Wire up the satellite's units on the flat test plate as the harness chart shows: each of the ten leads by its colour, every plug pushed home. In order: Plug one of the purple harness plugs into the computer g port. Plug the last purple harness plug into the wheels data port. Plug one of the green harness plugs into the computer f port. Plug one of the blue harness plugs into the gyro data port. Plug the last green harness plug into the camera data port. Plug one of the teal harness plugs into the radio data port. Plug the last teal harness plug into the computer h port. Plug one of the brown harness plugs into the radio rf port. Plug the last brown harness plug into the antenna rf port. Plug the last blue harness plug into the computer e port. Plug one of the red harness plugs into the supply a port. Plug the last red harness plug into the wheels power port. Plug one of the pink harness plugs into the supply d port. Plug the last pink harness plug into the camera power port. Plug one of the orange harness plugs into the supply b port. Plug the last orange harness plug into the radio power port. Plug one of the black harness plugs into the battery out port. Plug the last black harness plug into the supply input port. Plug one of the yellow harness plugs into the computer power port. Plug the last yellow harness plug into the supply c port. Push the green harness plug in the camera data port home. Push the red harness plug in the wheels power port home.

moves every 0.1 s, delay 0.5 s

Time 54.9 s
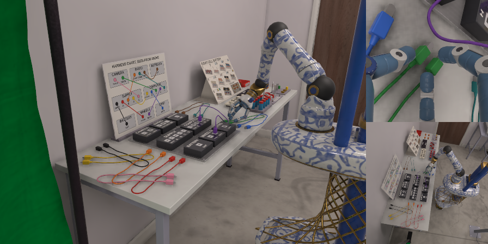C521 R567638633434567465430463561031t500476647i520512646m480512646e610526615

Rt500502501i499499501m501499501
R500502500t500504500i497498500m503498500
R500503500t500504500i496498500m504497500
R499503500t500504500i495497500m504497500
R499503500t500503501m504497500
Rt500503501i496497500m504497500
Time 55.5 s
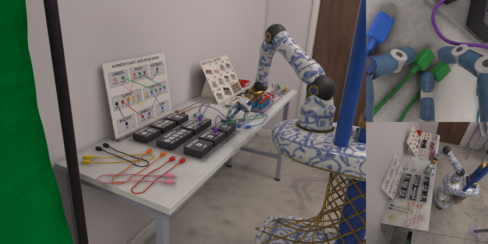C521 R566641632434567465430463561030t500477646i520512646m481512646e609528616

Rt500497501i495497500m499499500
R499503500
Rt500499500m501497499
Rt500503500i497498498m505495498
R500502500t500506498i493496495m509493495
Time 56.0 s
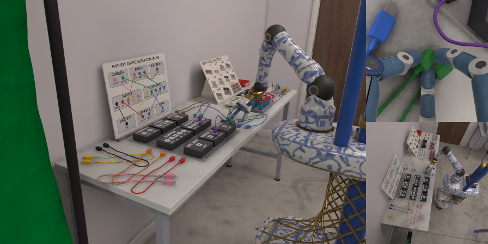C521 R566642632434567465430463561017t500485646i515509647m486510647e609528616

R500499500t500508497i491495494m512491494
R499496500
R500492499t500506497i495497497m509492495
R500488500t500505498i498499499m507493496
R500486500
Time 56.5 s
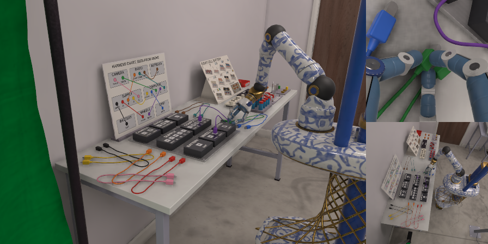C521 R565642632434567465430463561013t500485645i510506646m487510647e608529616

R500485500
R500490500
hold
hold
hold
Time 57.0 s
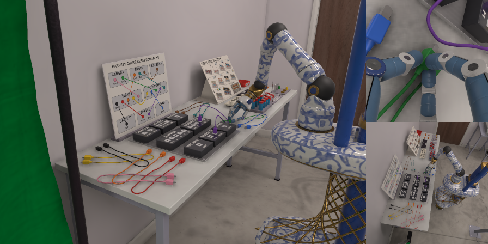C521 R565639632434567465430463561008t500486646i506503643m488510647e609526615

Rt500507497i497499499m509492495
R500499500t500511495i493496496m513490492
R500498500i492495495m514489491
hold
R500499500m515489491
R500499500
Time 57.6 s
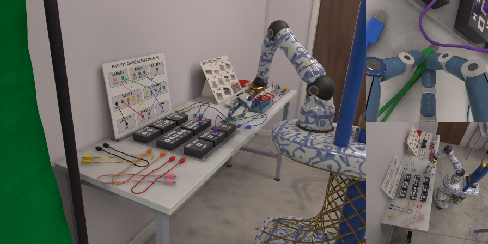C521 R565635632434567465430463561008t500486646i506503643m488509647e610523613

hold
hold
hold
R500489500503498500500
R500477499507496501500
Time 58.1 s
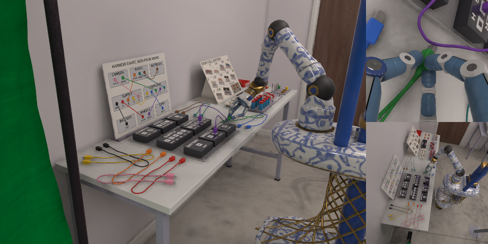C521 R565635632434567465430463561007t500486646i505503643m489509647e610523612

R498470498512493502500
R495468498516490503500e507476472
R493468496519487503500
R490469494521485503500
R488472492521484503500
R485475491521484502500
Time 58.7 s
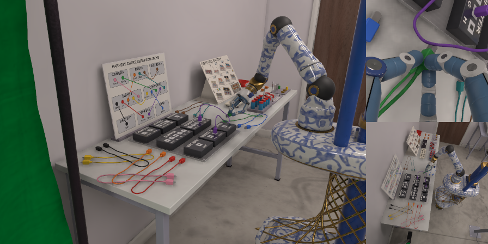C521 R565628632435569467428458555007t500486646i505502643m489509647e612519609

R482480490521484501500i493497496m514488491
R481483489521484501500t500512494i492497495m515488490
R479487489521484500500
R479490488521484500500t500514493i491495494m517486488
R478492488521483500500t500512494i493496496m515487490
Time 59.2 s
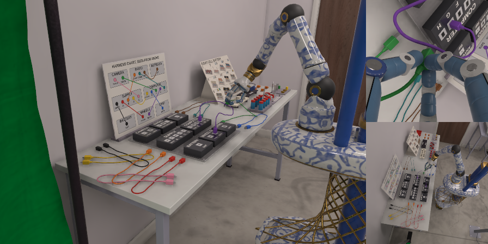C521 R561614630438574477422441520007t500486646i505502643m489509647e618507593

R478495488520483499500t500514493i490494493m518487488
R477497487520483498500t500516492i488493492m520486487
R477499487520483497500t500517491i487493490m521485485
R477500487520483497500
R477502487520483497500
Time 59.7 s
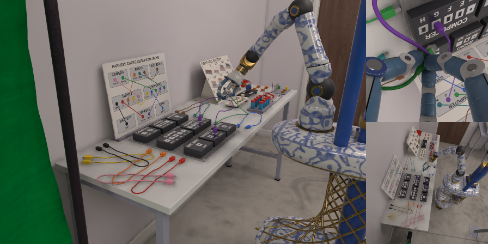C521 R550605624442581490425443467006t500486646i505503643m489509647e622501581

R477504487520483496500
R476507486519483495500
R475511486519482494500
R476515486518482494500
R479520488518483494500
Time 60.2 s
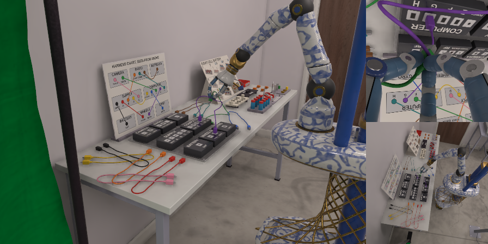C521 R537605617447585503441466427005t500487646i504502642m489509647e620500575

R484525491516485494500
R490526494513488495500
R495526496510490496500
R498523498506494498500
R500519500t500511494i493496496m515489490
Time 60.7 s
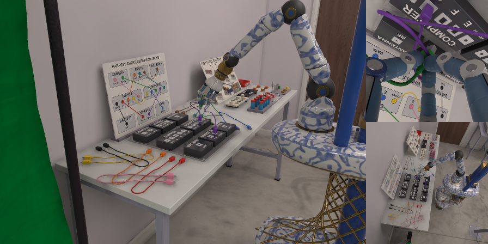C521 R525611610452586516469501405005t500487646i504502642m489509647e610503570

R501511500
hold
hold
hold
hold
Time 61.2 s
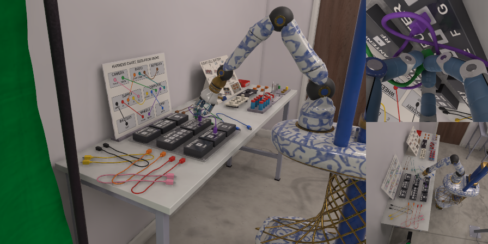C521 R520624608455586524488521403005t500487646i504502642m489509647e598510567

hold
R500499501
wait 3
R500501500500499496500
R500502499499498494500
R500502499499498495500
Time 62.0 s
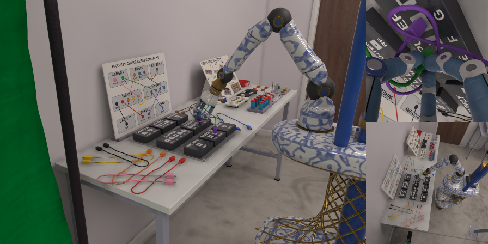C521 R521626608455586524487521403006t500486646i504502642m489509647e597511568

R501502500
R501502500
R500503500
R500503500
R500503500
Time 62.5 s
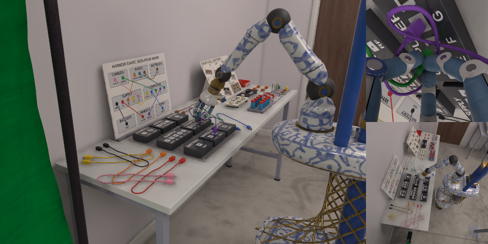C521 R521626608459588523490520403006t500486646i504502642m489509647e595511567

hold
hold
R500501500t500514494i492495495m517487489
Rt500515492i490494493m519486487
Rt500519489i485491488m524483482
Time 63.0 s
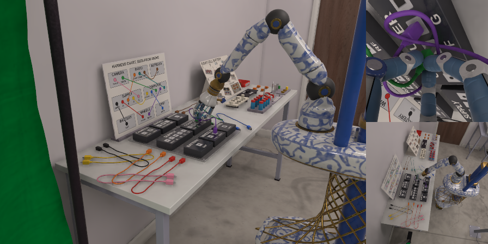C521 R521628608460589522491520403006t500486646i504502642m489509647e594512567

R500503500t500523486i481489484m528481477
R500506500t500523486i480489484m529481477
R500507501
R500508500
R499509500
R499510501
R499508501
hold
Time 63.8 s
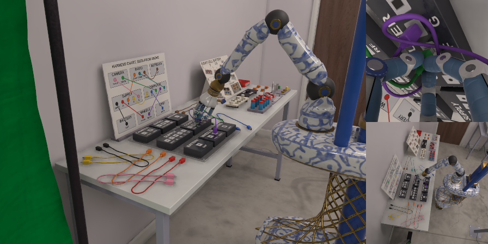C521 R521629608460589522491520403004t500487646i503502642m489509646e594513568

hold
R500504500t500520488i484491487m526482480
R500501500t500508494i497498496m513490490
Rt500494499i512507503m497499498
R501500500t500490501i518510505m491503500
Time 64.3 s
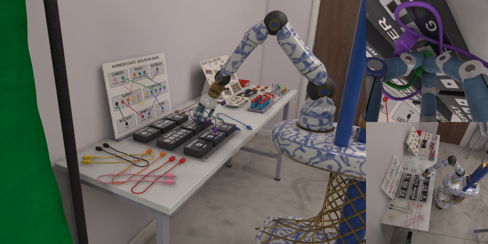C521 R521631608460589522491520403004t500487646i502502641m489509646e593513569

Rt500489502i519511506m490503501
R500498501t500490502i511506503m491503501
R500498501t500492502i507504502m497501501
R500497501t500492502i506503502
R500494501i506503502m501500500
R500491501i505503502
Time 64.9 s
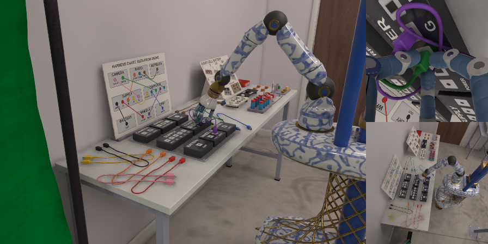C521 R521631607460589522491520403020t500481645i513508644m484510646e593513568

R501487501
R500483501t500499500i499500499m502499499e507494491
R499480501498500496500t500508498i490494496m509495497
R499476500495500492500t500515495i482490492m516491493
R499472501493500488500t500519492i478487488m520488489
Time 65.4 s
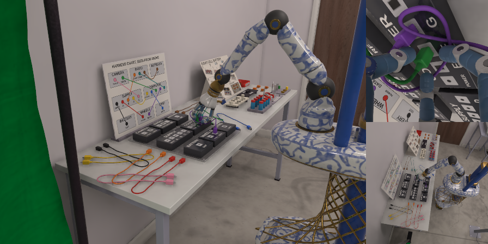C521 R521629607460589522491520402032t500477646i521512646m479512647e594513568

R499467501492500485500t500496502i505503503m493504503
R498465501492500484500i512507506
R498466502492500485500
R499470502493500487500t500496501
R500477501494500489500
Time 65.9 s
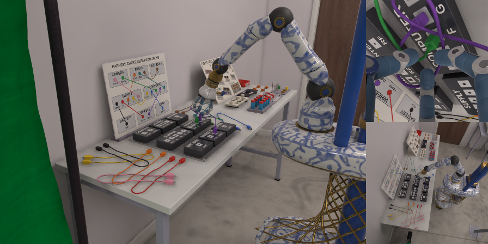C521 R521618608467593518492516402012t500484644i512507642m490506642e597510564

R500487500496500493500e490508502
Re494505499
hold
R500500500
hold
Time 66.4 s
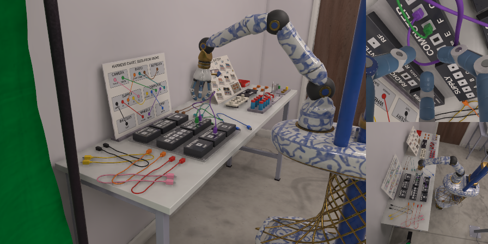C521 R521601608492600505495504400030t500477647i520511646m480511647e594513566

hold
hold
hold
hold
hold
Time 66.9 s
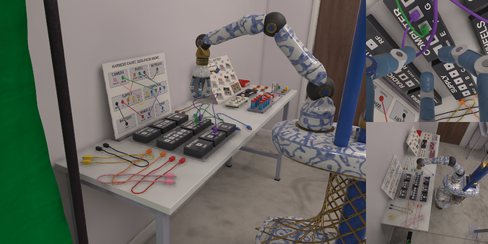C521 R521599608496600502495502400030t500477647i520511646m480511647e591515567

hold
hold
hold
hold
R511496504498502498500
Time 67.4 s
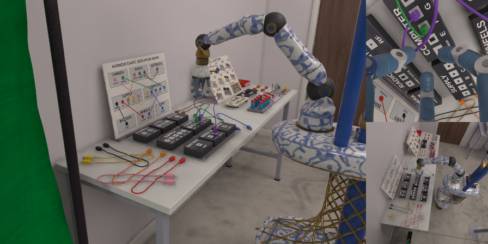C521 R521599608496600502495502400030t500477647i520511646m480511647e591515567

R523492508495503496500
R534494512490505494500
R542498514486507491500
R546501516483509487500
R547503516481509485500
R543511515481509483500
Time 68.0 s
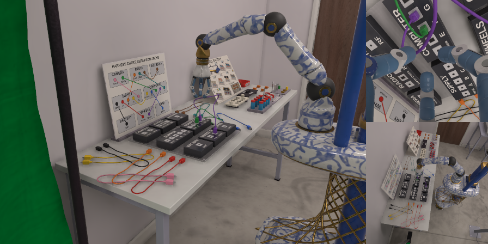C521 R523599608497600501494501400030t500477647i520511646m480511647e592514567

R539520514481509482500
R532531512481509481500
R526539510482509481500e475546535
R518545508484508482500
R512547505486506483500
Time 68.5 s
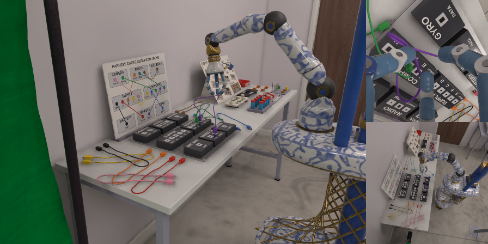C521 R545598615514596475479478405030t500477647i520512646m480512647e594514578

R507544503488504486500
R504539501491504490500
R503531498495503494500
R504522497498501497500
R502512497
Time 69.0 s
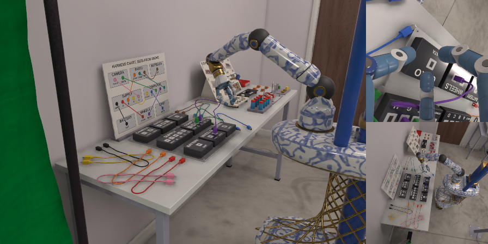C521 R562614620536573442453461421030t500477647i520512646m480512647e584535596

hold
hold
hold
hold
hold
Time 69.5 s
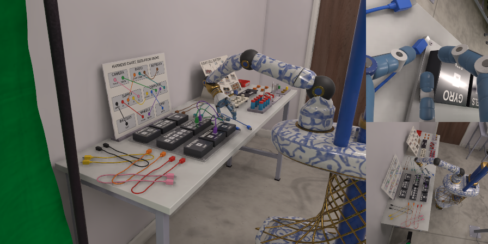C521 R564632620544557431442459430030t500477647i520512646m480512647e579556606

hold
hold
hold
hold
hold
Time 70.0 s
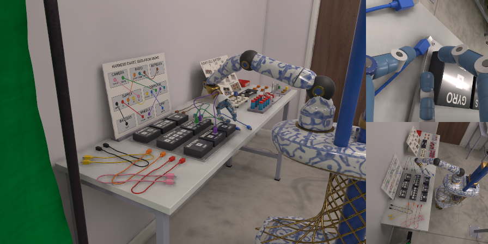C521 R565634619544557431442459430030t500477647i520512646m480512647e579556606

R505503491e497494492
R509507482500501500500e496488488
R509511480e496490489
R508513485500501500500
R506513490
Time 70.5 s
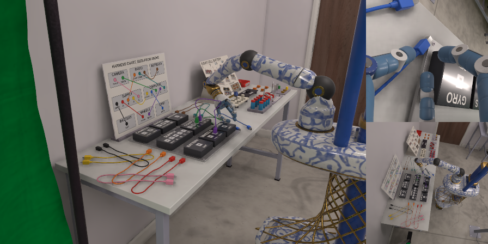C521 R565634619544557431442459429030t500477647i520512646m480512647e579556606

R503510495
R500506498
Rm496503501
R499503500m494502502
R498502502m492503502
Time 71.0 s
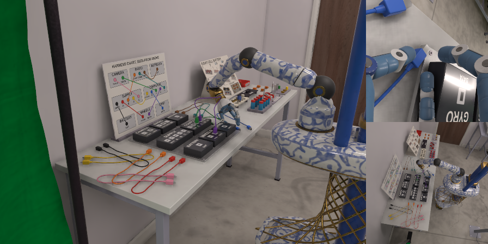C521 R569638612543557430441459430030t500477647i520512646m480511647e577553602

R498502502m490502502
Rm489502503
Rm488501503
Rm486501503
Rm485501503
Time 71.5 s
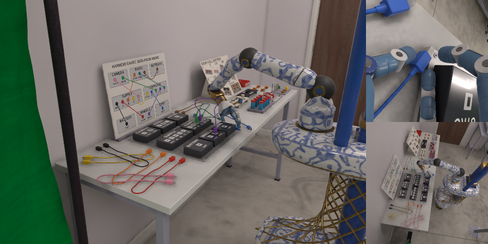C521 R569641611542558430441459431027t500477647i520512646m486511645e577554602

Rt500503500i498499500m493498503
R499503500t500505500i496498500m499496502
R499504500t500505500m500496501
R500504500t500505500i496498500m501495501
R501504499t500505500i496498500m501494501
Rt500505500i496498500m500494501
R501503499t500500499i496498500m496496501
R501503500t500499499i496497500
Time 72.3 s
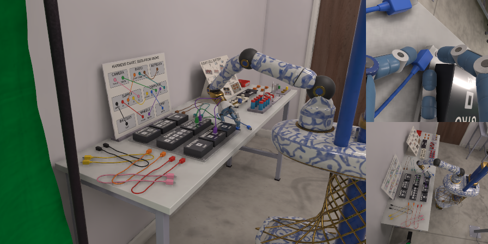C521 R569641612542558430441459430026t500478647i519511646m486512646e577554603

Ri496497500
Rt500503499i499499499m498493499
Rt500506498i495497496m502491497
R501500499t500509496i492496494m506488495
R501496499t500509496
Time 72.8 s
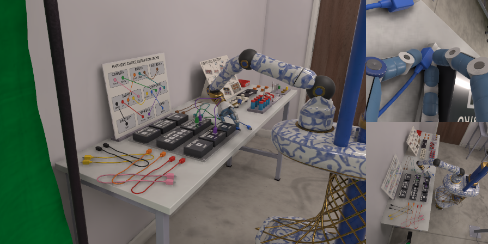C521 R568642612542558430441459431014t500484647i514508646m492512647e577555603

R500492500
R500488500t500506498i501501501m502492498
R500485500
R500485500i502501502
R500491501t500505498i501501501m501493499
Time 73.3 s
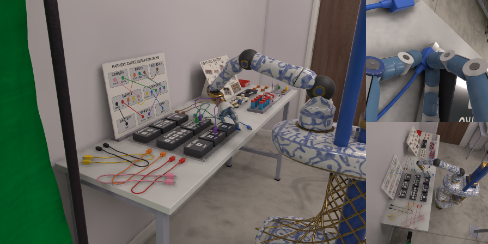C521 R569642612542558430441459431008t500485646i507504643m494511645e577555603

Ri502501501m500494499
R500499500
hold
hold
hold
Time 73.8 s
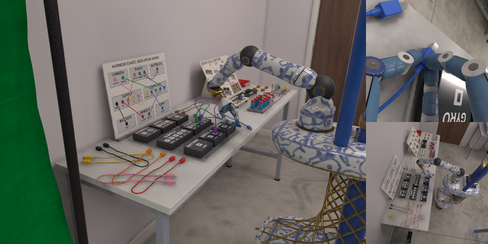C521 R569636612542558430441459430008t500484647i506504643m493510645e578551602

Rt500507497i496498498m505492496
R500499500t500508496i495497497m507491495
Rt500509496
R500499500
R500499500t500510496i497499499m507491496
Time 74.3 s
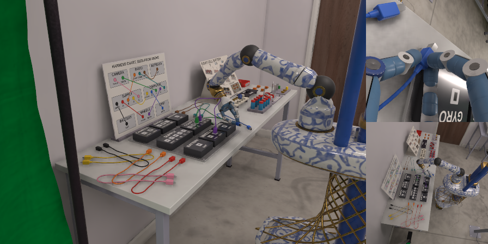C521 R569635612543557430441459430009t500484647i508504644m492510646e578550602

R500498500t500511495i495497497m509490494
Rt500513494i493496496m511488492
hold
hold
R500492500502500503500
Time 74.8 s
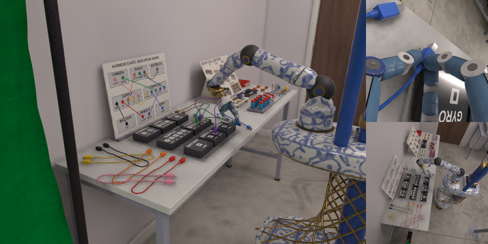C521 R569635612543557430441459430006t500485646i505503642m493510645e578550602

R500482499505499506500e505474487
R501477498509499511500e509461479
R500477497513498514500t500513493i493496495m512487491e516453475
R499476497515497517500t500515492i491495494m514486489e523448471
R497476495517497519500t500516491i489494493m515485488
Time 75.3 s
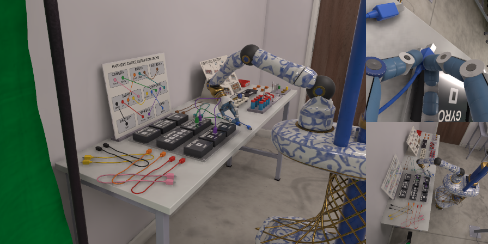C521 R569634612543557430441459430005t500485646i504502642m494511646e578550602

R496478493518497519500t500517491i489494492m516484487
R496480491518496519500
R493484489519496519500
R491487487519496518500
R490491485520496517500
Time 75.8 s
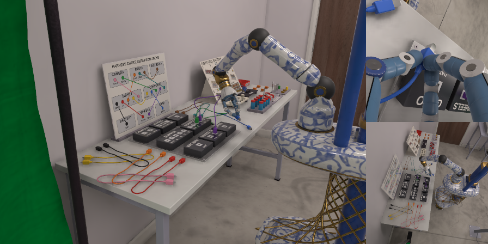C521 R568625611532574441450461423005t500485646i504502642m494511646e585528591

R489496484520496517500i490496494
R488500483520496517500
R488503483521496517500
R488507484520496516500
R489512485519497514500
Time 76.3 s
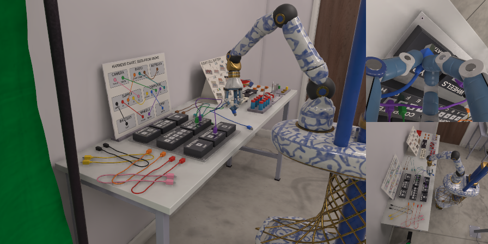C521 R565616607503596472468474409004t500486646i503501641m494511646e606505574

R492516489516498512500
R495517493512498509500m516483486
R499518498507499505500
R500518500
R500511500t500515492i493499496m513484489
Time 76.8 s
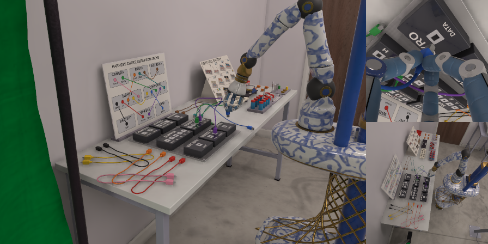C521 R557616599470595510480504402004t500486646i503501641m494511646e624497564

R500504500499500500500t500512494i496500499m510486492
hold
hold
Rm511485491
hold
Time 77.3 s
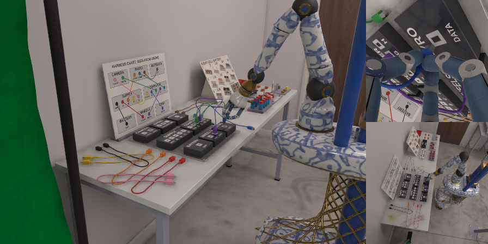C521 R555625596457586526481520404004t500486646i503501641m494511646e617500561

hold
R501500500499499498500
R501501500497499496500
R500501500
R500502500
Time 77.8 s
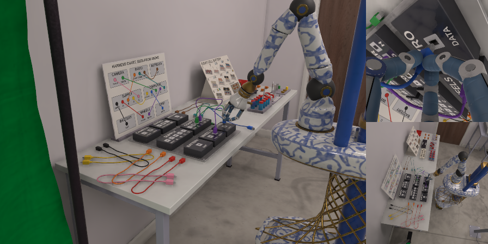C521 R555626596457587525481519404004t500486646i504501642m493511646e616500562

hold
R501503500
R500504500
R500503500t499513493i496501498
R500502500
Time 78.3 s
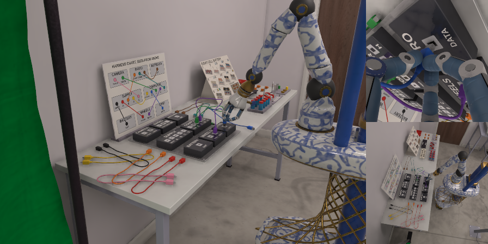C521 R555626596460589523483517403004t500486646i504501642m493511646e616500563

Rt499513493i495501498m512484490
Rt499515492i493499497m514483488
Rt499516491i491498495m516482486
Rt499517490i490498494m517481485
Rt499520488i487496492m520480482
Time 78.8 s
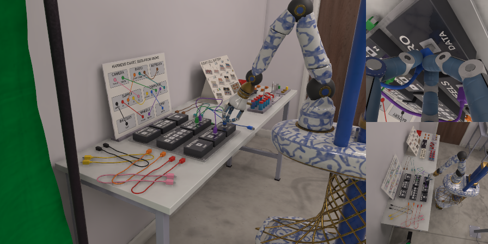C521 R555628596460589523483517403004t500486646i503501642m493511646e615500564

R500503500t499523486i484494488m523478478
R500505500t499523486i483493488m524477477
R500507500t499523486
R499507500t499523486
R499508501t500522487i484491486m522479479
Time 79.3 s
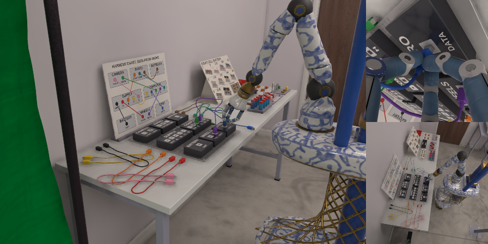C521 R555628596460589523483517403004t500486646i503501641m493511646e614501564

R498508501
R498505499
R498502499t500493503i511507507m493495503
Rt500503499i500501502m503489497
Rt500513493i490495494m514483488
